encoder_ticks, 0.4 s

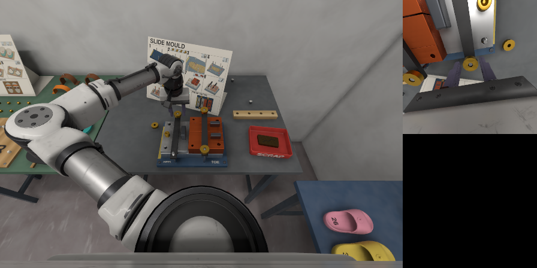R joints -63 98 96 104 -95 -83 -44, 732 104 80, 1 1 -100, -7 100 1, 43. Torso joints 642. Base. Head 0 54. Camera 243 0 604, 58 0 -81, 0 -100 0
1329,3158,3139,3228,965,1109,1552,43,642,0,0,2048,2049,2666

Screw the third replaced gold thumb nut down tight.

1330,3162,3143,3226,959,1112,1341,0,643,0,0,2048,2047,2666
